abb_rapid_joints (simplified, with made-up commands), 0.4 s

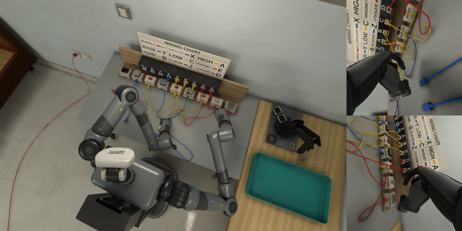R joints 4 58 -4 129 45 -60 -17, 569 -297 1005, 48 -26 -84, 65 74 14, 16, tips 18 23 107, 26 69 109, 6 44 75, -13 40 67. L joints 105 18 -121 126 56 -97 127, 411 29 865, 14 54 -83, -99 3 -15, 16, tips 17 -24 108, 26 -69 109, 6 -43 75, -13 -40 67. Torso joints 646. Base. Camera 95 -193 2108, 31 14 -94, 41 -91 0
T_ROB_R: MoveAbsJ [4.4,57.9,-4.0,129.5,45.0,-59.6,-16.9], v10, fine, tool0;
T_ROB_R: g_MoveTo 16.3;
T_ROB_R: Set_thumb [17.6,23.4,107.1];
T_ROB_R: Set_index [26.0,69.0,108.7];
T_ROB_R: Set_middle [5.6,43.5,75.1];
T_ROB_R: Set_ring [-13.1,39.9,66.6];
T_ROB_L: MoveAbsJ [104.9,18.0,-120.6,126.4,55.9,-96.8,126.8], v10, fine, tool0;
T_ROB_L: g_MoveTo 16.3;
T_ROB_L: Set_thumb [17.4,-23.7,108.0];
T_ROB_L: Set_index [26.0,-69.5,108.8];
T_ROB_L: Set_middle [5.6,-43.4,74.5];
T_ROB_L: Set_ring [-13.1,-40.4,66.6];
Set_torso [646.0];
Set_base [0.0,0.0,0.0];

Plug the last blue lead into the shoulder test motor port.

T_ROB_R: MoveAbsJ [4.3,57.9,-3.9,129.5,45.0,-59.6,-16.9], v10, fine, tool0;
T_ROB_R: Set_thumb [17.7,22.6,107.6];
T_ROB_R: Set_index [25.8,69.0,108.6];
T_ROB_R: Set_middle [5.6,43.5,75.2];
T_ROB_R: Set_ring [-13.3,40.3,66.0];
T_ROB_L: MoveAbsJ [100.4,14.1,-121.7,122.7,56.4,-98.2,130.6], v100, fine, tool0;
T_ROB_L: g_MoveTo 16.6;
T_ROB_L: Set_thumb [17.5,-23.7,108.0];
T_ROB_L: Set_index [26.0,-69.3,108.5];
T_ROB_L: Set_middle [5.6,-43.4,74.6];
T_ROB_L: Set_ring [-13.3,-40.4,66.7];
